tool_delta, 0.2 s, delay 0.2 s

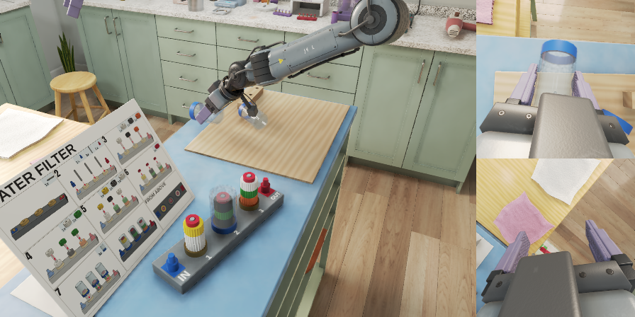R -470 286 1139, -44 88 -20, -42 0 91, 94. L -99 572 1038, -54 76 35, 54 0 84, 58. Base. Camera 638, -1 58 82, 100 1 0

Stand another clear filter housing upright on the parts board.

R500500500 L489521456512472483487 B500500500
